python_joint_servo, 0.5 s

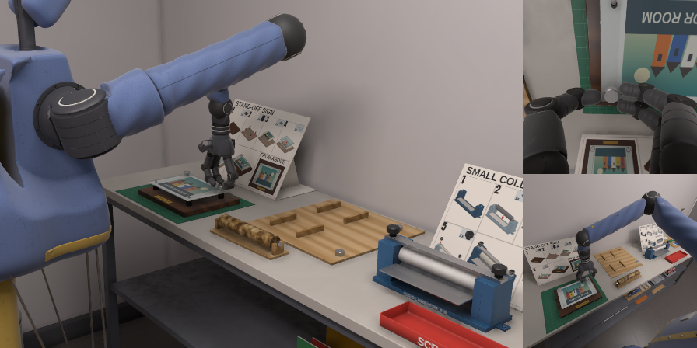R joints 109 10 -115 101 -66 14 96, 713 85 60, 0 -1 -100, 11 99 -1, 25, tips 0 -25 159, 15 23 160, -15 23 160. Torso joints 694. Camera -678 -1639 766, 64 71 -29, 74 -67 1
arm.servo_j([1.898, 0.172, -2.010, 1.758, -1.147, 0.247, 1.673])
arm.gripper.move(0.025)
arm.move_thumb(0.000, -0.025, 0.159)
arm.move_index(0.015, 0.023, 0.160)
arm.move_middle(-0.015, 0.023, 0.160)
torso.move(0.694)

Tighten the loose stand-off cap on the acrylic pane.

arm.servo_j([1.968, 0.138, -2.105, 1.767, -1.041, 0.294, 0.752])
arm.move_thumb(0.000, -0.024, 0.159)
arm.move_index(0.015, 0.022, 0.160)
torso.move(0.693)
